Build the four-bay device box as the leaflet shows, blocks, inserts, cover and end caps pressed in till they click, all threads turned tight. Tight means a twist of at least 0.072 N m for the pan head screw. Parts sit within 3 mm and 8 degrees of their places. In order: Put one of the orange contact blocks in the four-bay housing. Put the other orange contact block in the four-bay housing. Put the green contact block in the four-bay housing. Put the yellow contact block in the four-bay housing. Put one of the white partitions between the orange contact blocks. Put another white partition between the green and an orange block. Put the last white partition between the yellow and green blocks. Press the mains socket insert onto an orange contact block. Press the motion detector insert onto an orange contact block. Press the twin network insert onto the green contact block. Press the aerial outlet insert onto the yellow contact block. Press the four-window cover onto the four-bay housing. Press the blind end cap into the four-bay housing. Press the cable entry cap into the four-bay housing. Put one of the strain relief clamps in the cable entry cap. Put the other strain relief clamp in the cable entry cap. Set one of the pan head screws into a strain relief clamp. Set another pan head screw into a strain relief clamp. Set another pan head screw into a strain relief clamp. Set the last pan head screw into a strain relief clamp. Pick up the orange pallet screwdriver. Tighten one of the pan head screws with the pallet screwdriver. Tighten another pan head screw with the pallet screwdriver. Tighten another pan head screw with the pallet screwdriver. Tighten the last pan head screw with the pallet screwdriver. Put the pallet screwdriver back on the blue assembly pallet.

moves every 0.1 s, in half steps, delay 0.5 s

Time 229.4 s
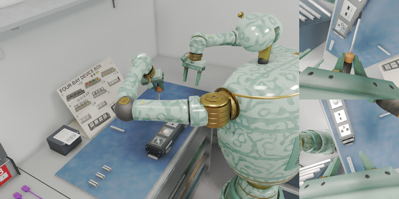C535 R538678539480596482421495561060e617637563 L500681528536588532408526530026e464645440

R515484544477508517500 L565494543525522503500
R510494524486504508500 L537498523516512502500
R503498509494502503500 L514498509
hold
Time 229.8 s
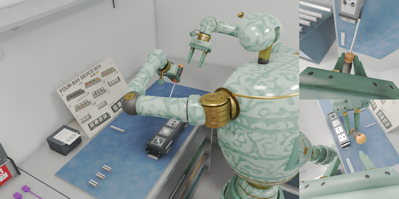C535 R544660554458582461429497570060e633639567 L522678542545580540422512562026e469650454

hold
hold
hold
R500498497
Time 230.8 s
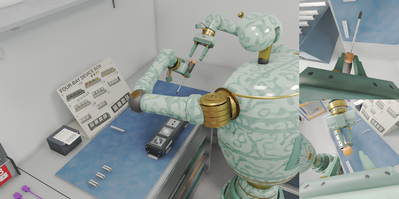C535 R547657563448571452433500574060e640644568 L534677550550574545433500574026e474654464

R476520473
R472532469
R471538467
R475536472
R480526480
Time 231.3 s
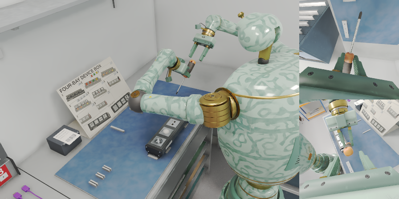C535 R546657561448571452433500574060e640644568 L534677550549574545433500574026e474654464

R486518486
R494510491
hold
hold
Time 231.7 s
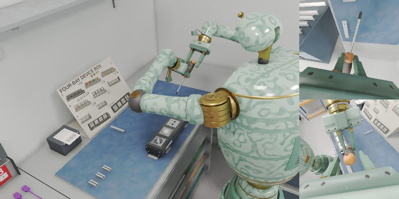C535 R540664555448571452432500573060e636648568 L534677550550574545433500574026e474654464

hold
R499498499500500500460
R499498499500500500460
R501498499500500500460
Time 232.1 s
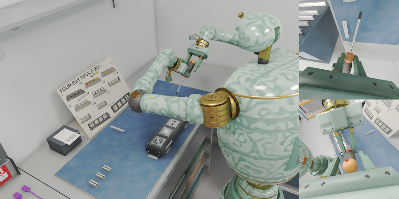C535 R538668553448571452432500574060e634650567 L534677550550574545433500574026e474654464

R503498497499500499467
hold
hold
hold
hold
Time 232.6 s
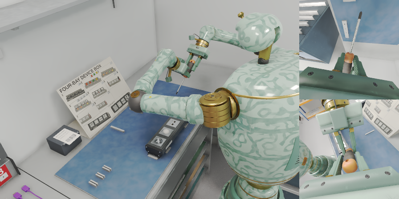C535 R538668553448571452432500574033e634650567 L534677550550574545433500574026e474654464

L497500500501500501529
hold
hold
L501498499
L497490494
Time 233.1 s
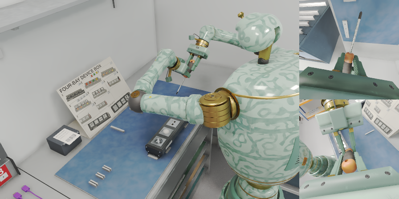C535 R538668553448571452432501574033e634650567 L534677550550574545433501574026e474654464

L487478484
R494500491509498497500 L476462476
R486502480518494490500 L469450469
R472504460534486478500 L455454460
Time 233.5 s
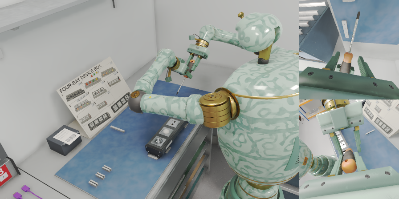C535 R538668553449571452432501574033e634650567 L534677550550574545433500574055e474654464

R457508442550478465500 L434470450
R445510430560472458500 L418486443
R445510430561470454500 L414492441
R457506442551474458500 L416492443
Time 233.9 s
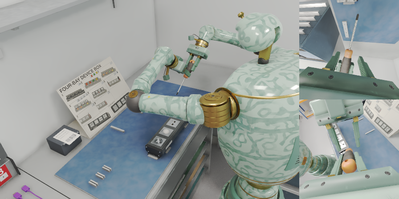C535 R537668552451574454432500573033e633650567 L530672547549574545433500574055e472652461

R471502459536482471500 L417490444
R485502476520490483500 L417490444500500500500
R496500490 L418490446
L418492446
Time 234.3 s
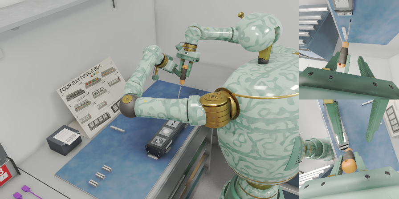C535 R528671540479595479419495559033e614634562 L516667537549574545433500574055e467649449

L418492446
L435494457500500500500
L466496477
hold
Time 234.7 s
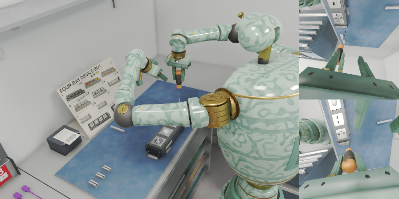C535 R522672532500600500413500549033e593621547 L498665525549574545433500574055e464648434

hold
hold
hold
R503522494
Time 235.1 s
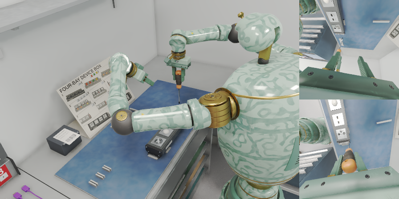C535 R522672532500600500413500549033e593621546 L482663515550574545432500574055e463647423

R504544493500498500500 L503498500
R503542494
R501524499500506500500
R500508500500544500500e497518503
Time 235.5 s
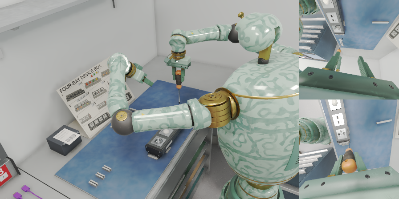C535 R522672532500600500413500549033e593621546 L482664515549574545433500574055e463647423

R500504500500582500500
R500502500500602500500
R501502499500606500500
R504502501499608501500
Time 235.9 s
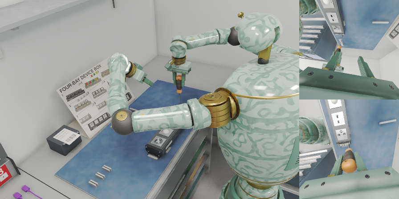C535 R522679531500600500413500549033e593625547 L482664515549574545433500574055e463647423

R504502501499608501500
R500502500499606499500e497524500
R501502499499606499500
R503502497500608500500
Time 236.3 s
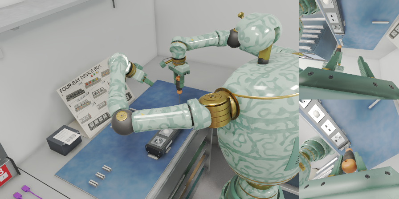C535 R522680532500600500454500589033e592628548 L482663515549574545433500574055e463647423

R506502497499608501500
R503502500497608500500
R503502497497608500500
R504502499497608500500
